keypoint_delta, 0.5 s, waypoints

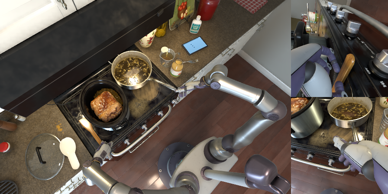R 240 959 349, -18 75 -64, -58 45 68, 0, tips 71 105 88, 27 98 126, 5 102 133, -16 96 127. L -296 1168 107, -44 76 47, -73 0 -68, 1, tips 17 -32 113, 25 -68 113, 6 -32 78, -11 -28 71. Camera 1173, -1 93 36, 100 1 0

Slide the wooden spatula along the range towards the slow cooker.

R471479430572533546563529539t500500500i500501500m500500500r500500500 L543499472497501496489501492t500497498i499504498m500500500r500500500
